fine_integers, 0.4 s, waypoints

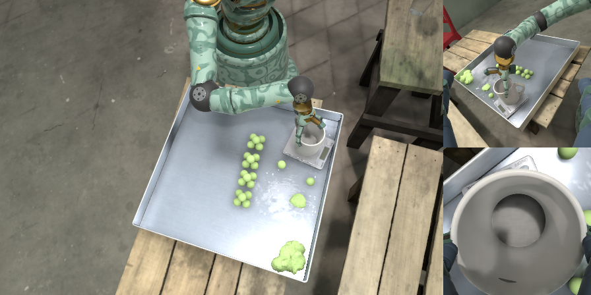R 523 -72 109, 36 8 -93, 22 -98 0, 72, tips 0 -42 97, 0 42 97. L 406 183 411, -1 -96 -28, -94 10 -33, 83, tips 0 50 96, 0 -49 97. Camera 801 -388 982, -39 8 -92, 45 89 -11
52279,-7248,10929,-30283,-3294,-5783,7233,0,-4155,9708,0,4168,9711,40556,18257,41058,11843,-17105,12732,8320,0,4966,9636,0,-4936,9670

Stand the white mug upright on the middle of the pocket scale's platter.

52232,-7247,10571,-30294,-3285,-5766,5873,0,-3265,9804,0,2664,9911,40558,18264,41056,11841,-17113,12736,8320,0,4966,9636,0,-4936,9669
